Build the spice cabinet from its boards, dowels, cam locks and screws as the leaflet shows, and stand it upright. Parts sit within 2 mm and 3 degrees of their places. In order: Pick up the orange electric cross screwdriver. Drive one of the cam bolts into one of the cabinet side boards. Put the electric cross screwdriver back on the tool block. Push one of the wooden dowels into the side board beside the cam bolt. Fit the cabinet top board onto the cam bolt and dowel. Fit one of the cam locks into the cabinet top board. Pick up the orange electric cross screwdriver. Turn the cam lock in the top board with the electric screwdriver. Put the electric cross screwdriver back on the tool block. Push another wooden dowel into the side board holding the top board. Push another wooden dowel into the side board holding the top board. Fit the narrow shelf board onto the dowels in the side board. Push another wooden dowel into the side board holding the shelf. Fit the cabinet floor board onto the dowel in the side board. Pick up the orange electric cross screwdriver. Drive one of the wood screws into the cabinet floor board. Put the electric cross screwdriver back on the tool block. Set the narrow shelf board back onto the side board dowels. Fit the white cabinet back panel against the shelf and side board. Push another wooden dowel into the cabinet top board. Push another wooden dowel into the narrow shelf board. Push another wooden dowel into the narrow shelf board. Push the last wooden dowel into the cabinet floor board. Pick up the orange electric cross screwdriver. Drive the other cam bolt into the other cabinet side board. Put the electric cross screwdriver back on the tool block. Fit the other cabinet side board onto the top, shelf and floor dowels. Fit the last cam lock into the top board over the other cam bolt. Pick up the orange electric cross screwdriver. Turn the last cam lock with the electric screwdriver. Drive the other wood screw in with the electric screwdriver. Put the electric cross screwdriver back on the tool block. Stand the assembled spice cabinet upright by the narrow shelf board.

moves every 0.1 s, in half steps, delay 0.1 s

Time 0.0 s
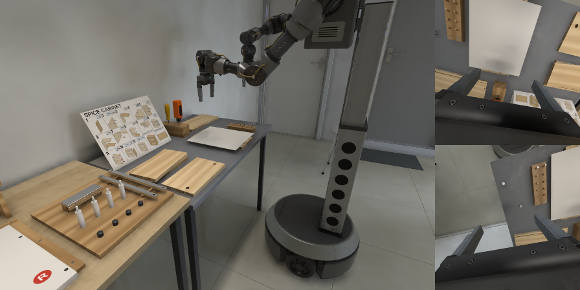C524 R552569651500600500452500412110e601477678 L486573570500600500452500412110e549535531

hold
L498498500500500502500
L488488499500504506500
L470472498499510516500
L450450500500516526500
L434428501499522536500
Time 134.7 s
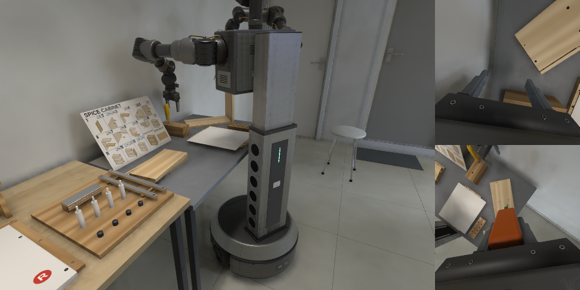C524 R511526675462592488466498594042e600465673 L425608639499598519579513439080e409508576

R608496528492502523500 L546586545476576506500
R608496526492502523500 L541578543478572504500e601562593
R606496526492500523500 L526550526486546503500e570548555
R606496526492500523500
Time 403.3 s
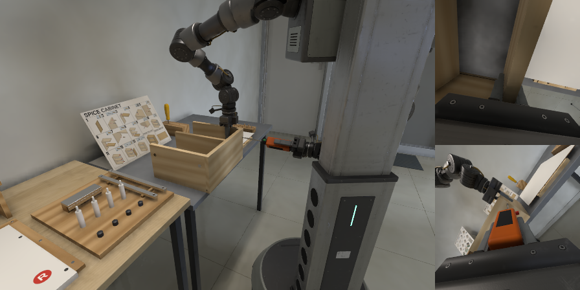C524 R566608491412499547533570563042e671565467 L514613518499600500546500589016e469503504

hold
R479498510 L511510491
R479498510
R479498510
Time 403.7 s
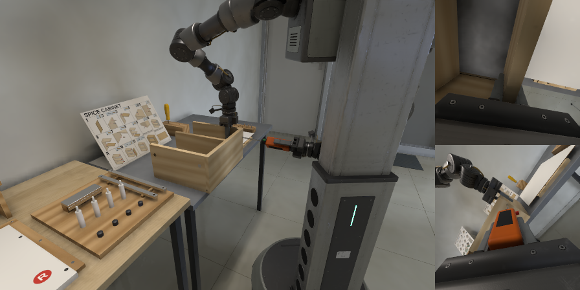C524 R566608491412499547533570563042e671565467 L514613518499600500546500589016e469503504

R479498510 L513508491
R479498510
R479498512
hold
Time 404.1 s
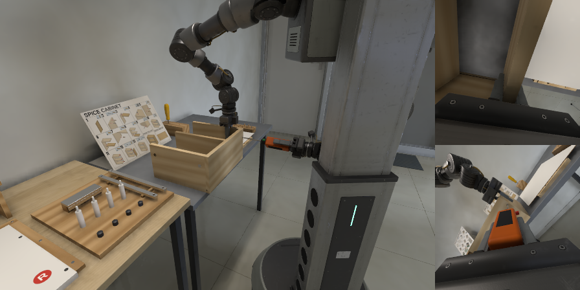C524 R565608491412499547533570563042e671565467 L514613518499600500546500589016e469503504

hold
R479498510 L515508491
R479498510
hold
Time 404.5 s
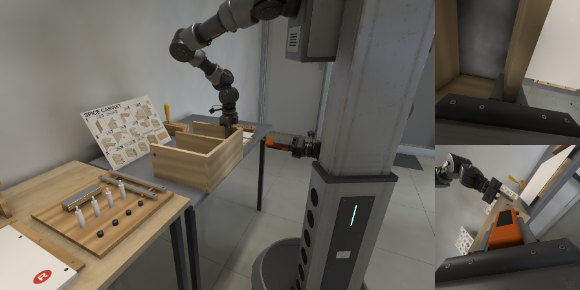C524 R565608491412499547533570563042e671565467 L514613518499600500546500589016e469503504

R479498510
L515508489
R479498510
L517508489
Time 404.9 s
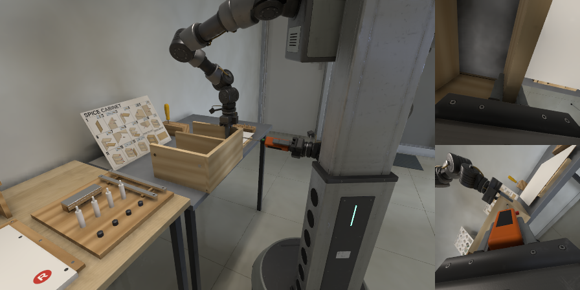C524 R565608491412499547533570563042e670565467 L514613518499600500546500589016e469503504

R479498512
hold
hold
R479496510
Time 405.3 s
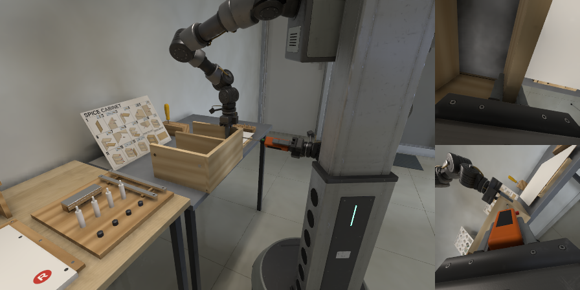C524 R564608491412499547533570564042e670565467 L514613518499600500546500589016e469503505

hold
R479498510
R479498512
hold
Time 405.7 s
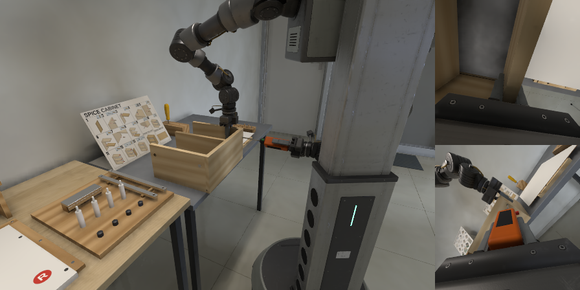C524 R564608492412499547533570564042e670565467 L514613518499600500546500589016e469503504

hold
R479498512
hold
R479498510
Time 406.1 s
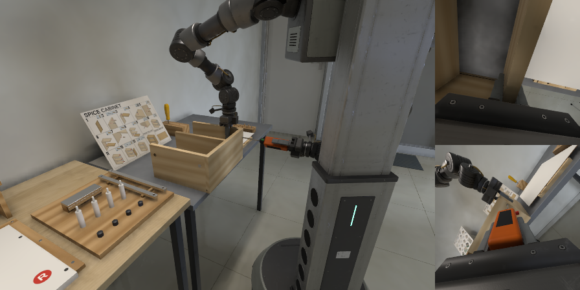C524 R564608492412499547533570564042e670565467 L514613518499600500546500589016e469503504

R477498510
hold
hold
R477496512
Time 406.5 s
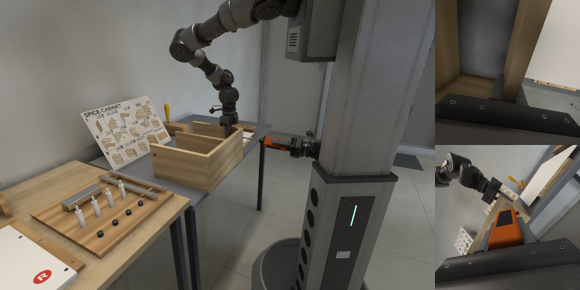C524 R564608492412499547533570564042e669565467 L514613518499600500546500589016e469503504

hold
hold
R477498512
hold
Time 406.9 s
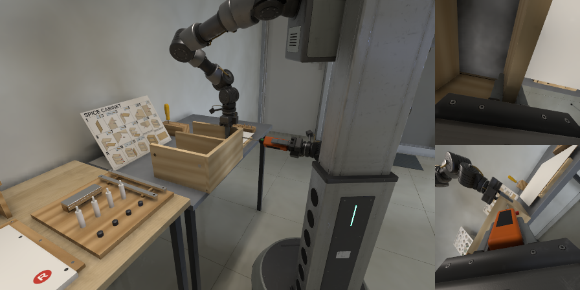C524 R563608492412499547533570564042e669565467 L514613518499600500546500589016e469503504

R477498512
hold
R477498512
hold
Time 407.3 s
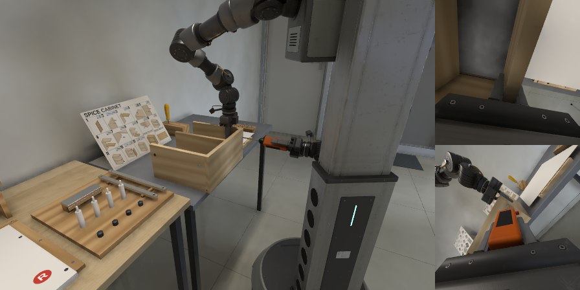C524 R563608492412499547533570564042e669565467 L514613518499600500546500589016e469503505

R477496512
R477496512
R475498512
hold
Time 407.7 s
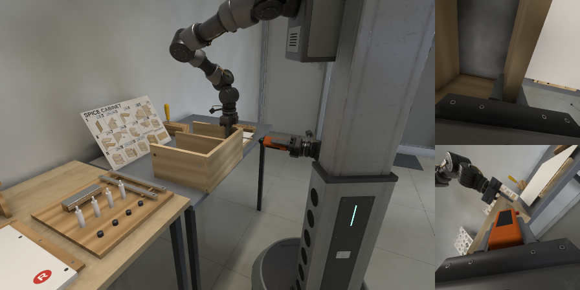C524 R563608492412499547533570564042e669565467 L515613518499600500546500589016e469503504

R475496512
R475496514
hold
R473498514
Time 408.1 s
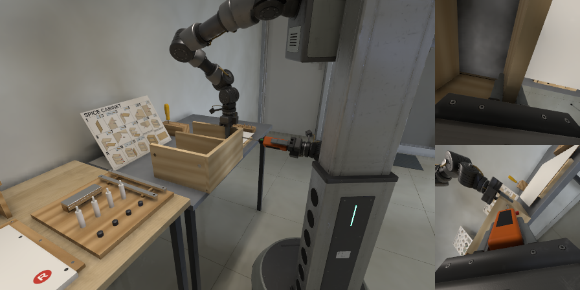C524 R563608492412499547533569564042e668565467 L515613518499600500546500589016e469503504

hold
R471496514
hold
hold
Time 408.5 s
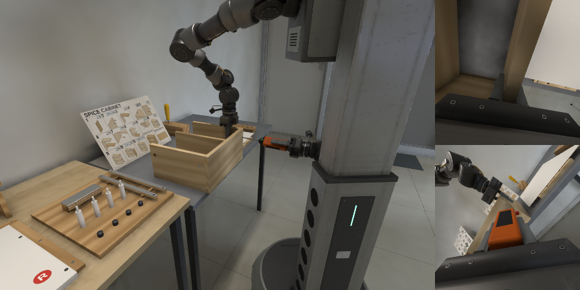C524 R563608492412499547533569565042e668565467 L515613518499600500546500589016e469503504

hold
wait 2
R492496505 L512508493
R514496493 L508508495500502498524
R535498481 L506508496
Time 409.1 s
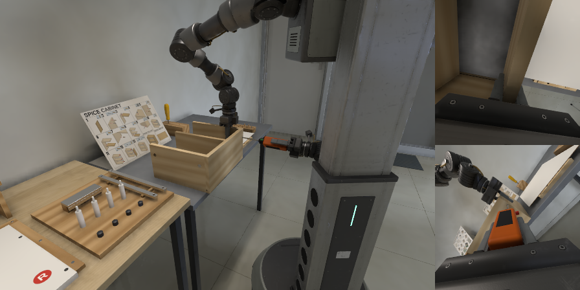C524 R563607492412499547533569564042e669565467 L515613518499600500546500589016e469503505

R554500472
R556494478498500500500
R552484492496502500500
R543472515492502501500
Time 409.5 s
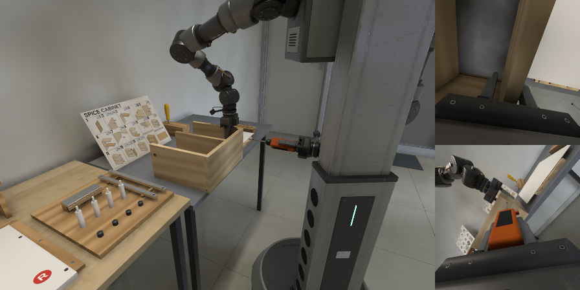C524 R572607488411501546533571562042e679565467 L515614517499600500547500588040e469504505

R535462533490502501500
R529458544488504501500
R530458546488504499500 L500492500
R531456544488504499500e546478547 L500456500
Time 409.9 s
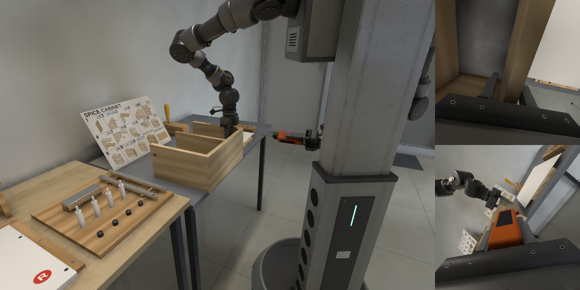C524 R579601492412504548535575557042e690562474 L515614517500600500547500588040e469504504

R534452546488504499500 L500416500
R538446555484506499500 L500394500
R545436569480508500500 L500394498
R552428574480508500500 L500406500
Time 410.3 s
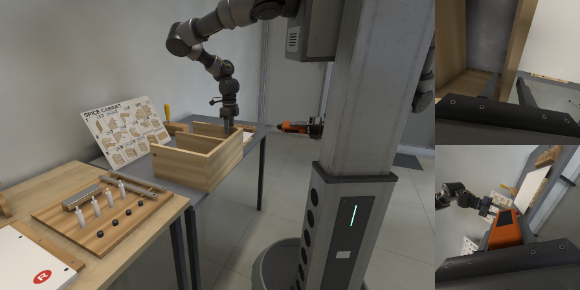C524 R587591503414512550538580547042e701557483 L515600517500600500547500588040e465496503

R552426574480508500500 L500420500e490450505
R550428574480508500500 L500428500
R550428574480508502500e555442558 L500432500
R552428574480510500500e553434558 L500456498
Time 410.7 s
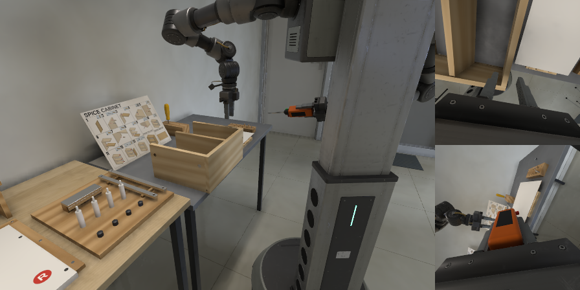C524 R597576519418521553542585531042e714547494 L515582517500600501547500588040e463486503

R552428572480510500500
R550428572480510500500 L500500500
R550428574480510500500
R550428574480512500500
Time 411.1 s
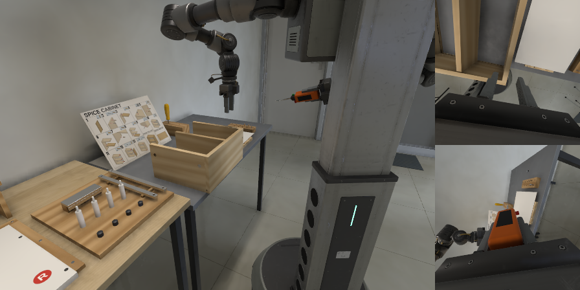C524 R608561534421530554544589515042e725533505 L515577517500600500547500588040e462482503

R550428574480512500500e542390557
R552428572482512499500e540374555
R552426574482512499500
R552426574480514500500
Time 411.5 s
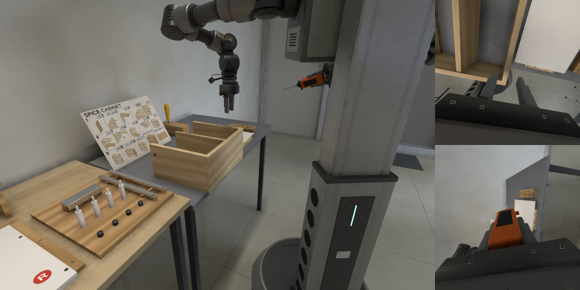C524 R618547549426538556545589498042e734510517 L515577517500600500547500588040e462482503

R552428572480514500500
R552426574480514500500
R552426574482514499500
R552426574482516499500
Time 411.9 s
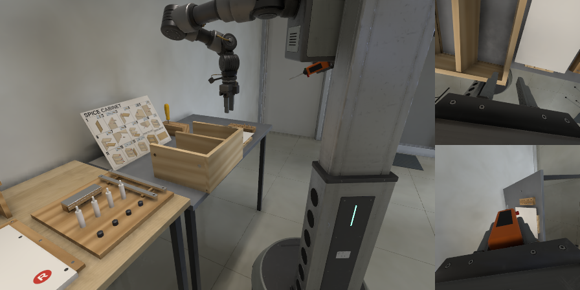C524 R628534562431545557545588484042e740483522 L515577517500600500547500588040e462482503

R554426572482516499500e504398496
R554426574482516499500
R549432566484514499500
R531454544490510501500
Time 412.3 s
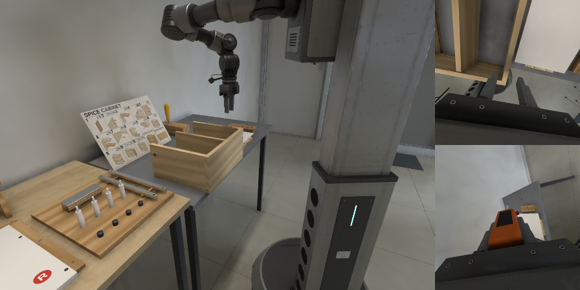C524 R640518579438554557542584466042e741462521 L515577517500600500547500588040e462483503

hold
R500498500
hold
hold
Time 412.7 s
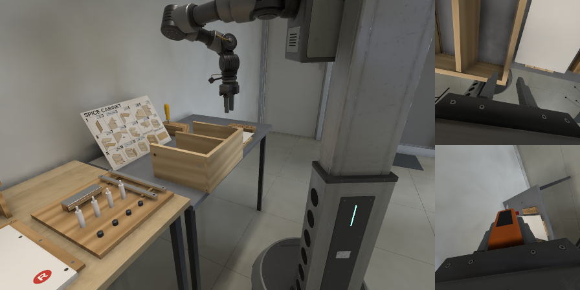C524 R644512585441557557541582460042e741457520 L515577517500600500547500588040e462483503

hold
B502500502
R500498500 B506500508
B513500518
B520501529
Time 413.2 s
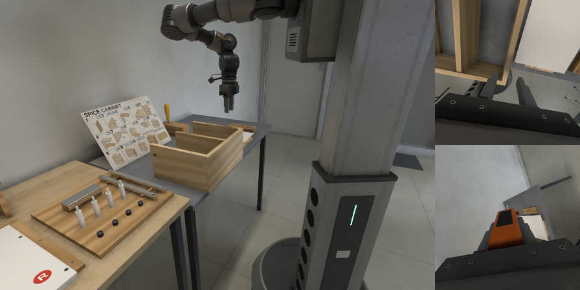C524 R643512586440557557541582461042e741457522 L515577517500600500546500589040e462483503

R494502506 L496502504 B527501538
B533501544
L496502500 B540502552
R498498500 B545502561
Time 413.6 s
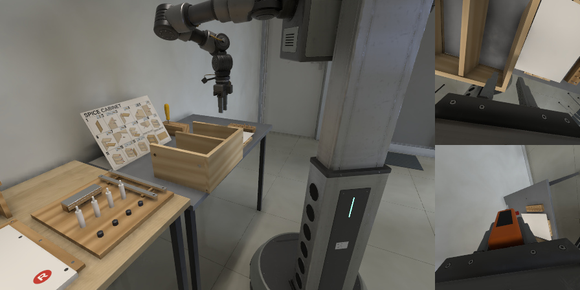C524 R627512600435557550545582465042e730457547 L506577518500600500537500593040e455482498

B550503568
B553503572
L496502500 B556504577
R496498498 B559505581
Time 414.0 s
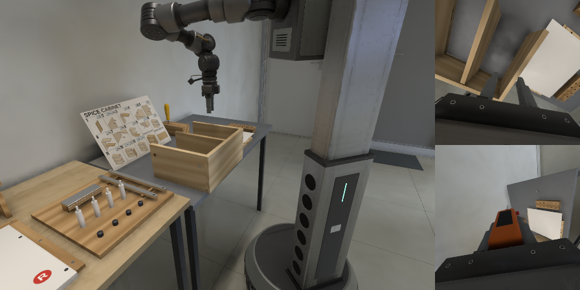C524 R593512621426557537551582474042e705457589 L491577517500600500518500598040e444483488

B561505583
B562505582
B562505581
B560505581
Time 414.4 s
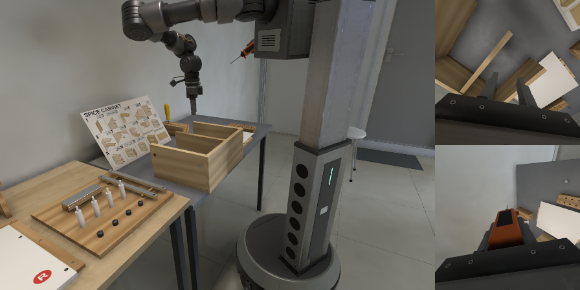C524 R545512637420557518555582488042e662457633 L471577512500600500494500600040e433482472

B558505578
B556504574
B553504570
R502496498 B549503566
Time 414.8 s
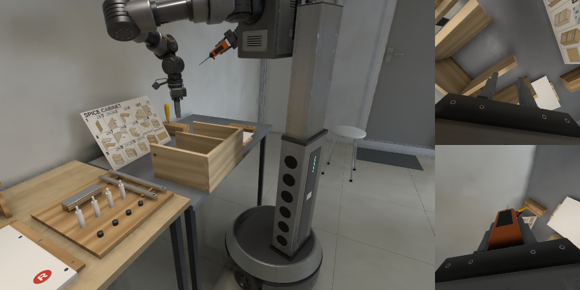C524 R497512642418557498557582501042e612457665 L454577503500600500471500596040e427482455

B544503559
B538502550
R506496498 B531502543
L506498498500500500500 B525502534
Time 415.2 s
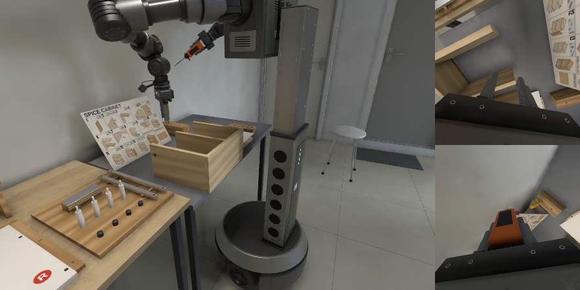C524 R460512638420557484556582511042e569457681 L443577493500600500454500589040e425482441

B519501525
R508496499 L504498500 B512501515
R506496504 L502498502 B504501507
B499501509
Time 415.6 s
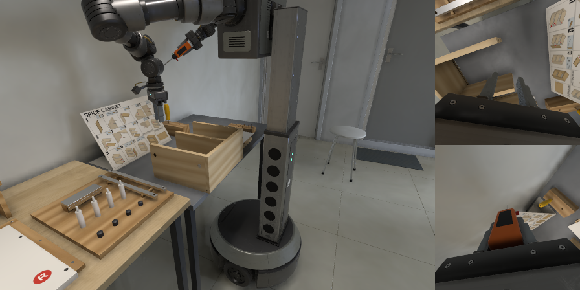C524 R444512634421557478555582515042e550457685 L438577488500600500447500585040e424483435

R508494499 L504496500 B496501518
B493501531
R497498492 B490501543
R495498492 L500502494 B488500554
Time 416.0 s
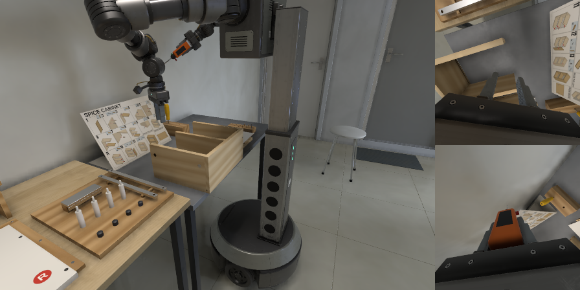C524 R442512630422557474554582517042e545457685 L442576484500600499444501583040e429482430

B487500562
B485500569
R504496498 B483500575
L504498500 B481499581
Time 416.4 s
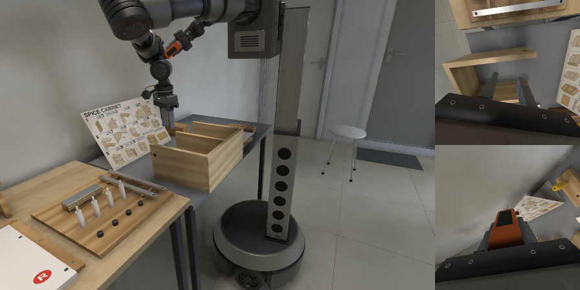C524 R431512607427557462551582526042e524457679 L455577463500600500431500573040e452482408

B480499586
B480499587
L502500498 B481499586
B481499585
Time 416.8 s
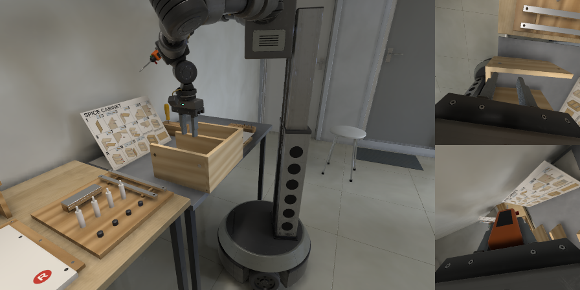C524 R424512574437557446543582537042e498457665 L480577439500600500417500555040e489482385

B482499580
B483499573
B485499565
B488499555
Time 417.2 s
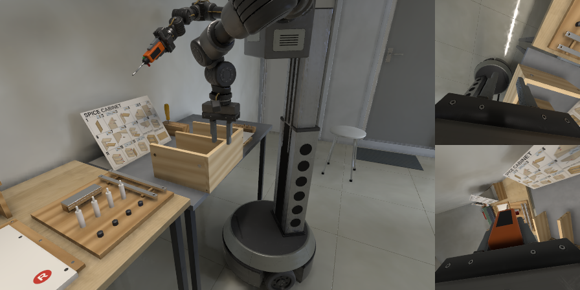C524 R425512541451557434534582545042e476457646 L509577422500600500406500535040e529482371

R500498504500500500500 L498500502 B490500544
R498500504 B492500532
R498500506 B495500520
L498498502
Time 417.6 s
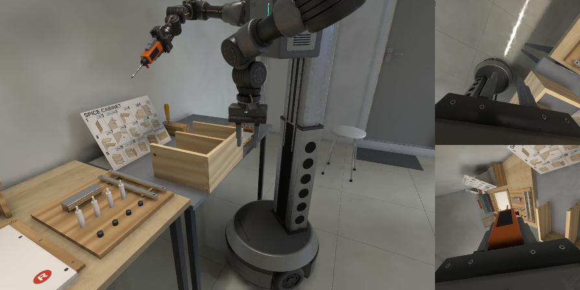C524 R428512522460557428528582550042e465457633 L527577415500600500403500523040e554483368

R498498504 L496498502
L496500502
hold
hold
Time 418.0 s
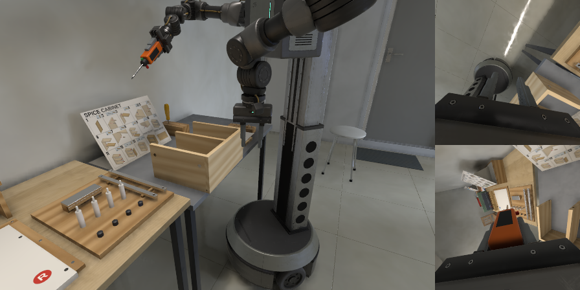C524 R428512520461557428527582550042e464457631 L529577415500600500402500521040e557482368

hold
hold
hold
hold
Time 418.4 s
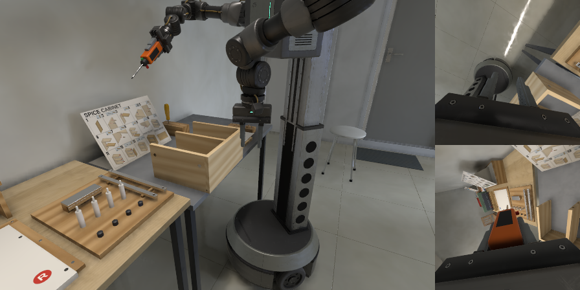C524 R428512521461557428527582550042e464457632 L528577415500600500402500521040e556483368

L479510542500530500505
L456518582500558500500
L444524603500572500500
L444522605500572500500e367522576
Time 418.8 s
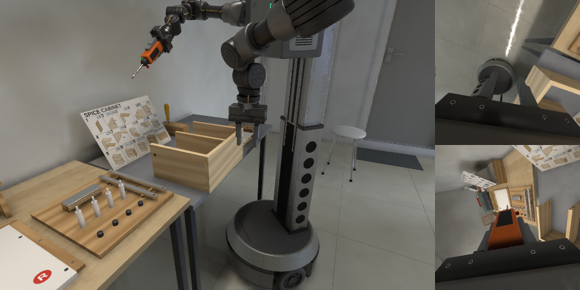C524 R429512520461557428527582550042e464457632 L524579423500600500409500540045e545486372

L446524604500574500500e368510588
L447522600500574502500e385510593
L449522600500572500500
L449522600500572500500
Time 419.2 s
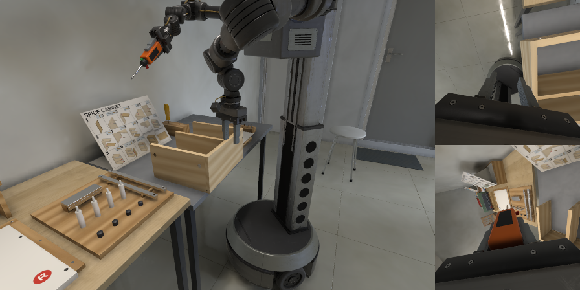C524 R428512521461557428527582550042e464457632 L514583442501600500437501577045e519490390

L447522600502572500500
L446522602502572502500
L445522600500572502500
L446522602500572502500e446508608
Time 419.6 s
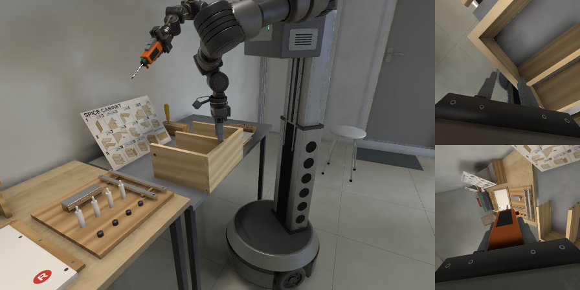C524 R428512521461557428527582550042e464457632 L502589465501600500490500599045e504495410

L448522602500572500500
L451520594500568500500
L469512563502546502500
hold
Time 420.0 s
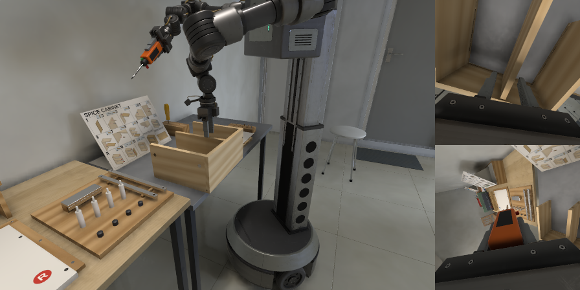C524 R428512521461557428527582550042e464457632 L491593486501600499540500592045e494496433

L500500498
hold
L502504498500500500485
L502528500
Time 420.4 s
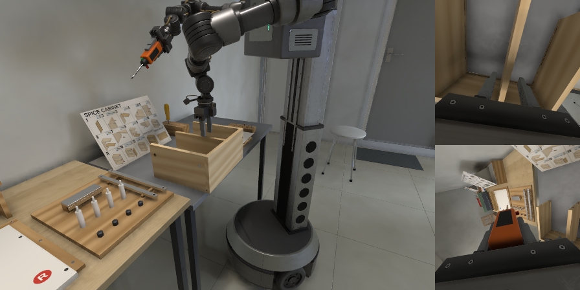C524 R428512521461557428527582550042e464457632 L489594489500600500547500588045e493496435

L500552500500498500500
L500566498
L498566498500498500500
L500566498
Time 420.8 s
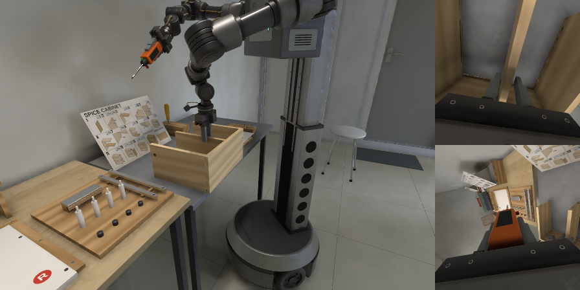C524 R428512521461557428527582550042e464457632 L489603489500600500547500589030e495503436

L500564498
L500550500
L500534500
L500516500
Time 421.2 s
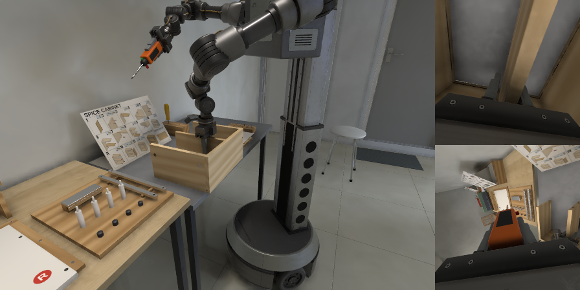C524 R428512521461557428527582550042e464457632 L489616489501600500546500589030e498511439

L502506498
hold
L502500500500500500470
hold
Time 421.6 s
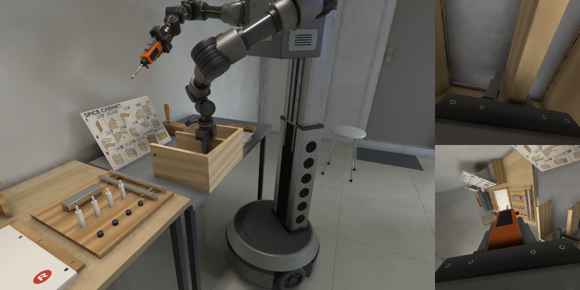C524 R428512521461557428527582550042e464457632 L489618488500600500546500589030e499513439

hold
hold
hold
hold
